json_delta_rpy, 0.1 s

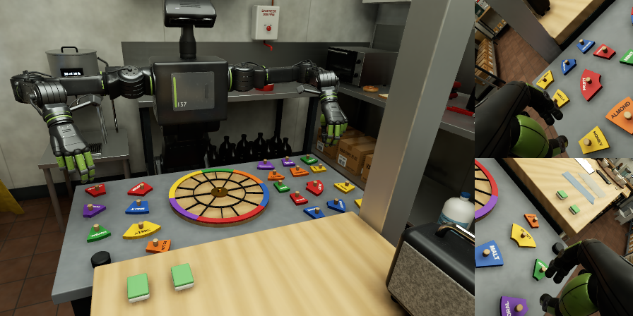R 441 -371 130, 5 3 -100, 94 35 6, 22, tips 15 28 124, 24 65 125, 6 65 125, -10 40 66, -21 39 60. L 404 410 122, 3 -1 -100, -98 17 -3, 22, tips 15 -28 124, 24 -65 125, 6 -66 125, -10 -40 66, -21 -39 60. Base. Camera 1225 -246 522, -84 32 -43, 34 94 3

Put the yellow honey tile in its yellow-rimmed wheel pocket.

{"left": {"position": {"x": -2.3, "y": -1.7, "z": -15.1}, "rotation": {"roll": 0.3, "pitch": 0.5, "yaw": 0.0}}}
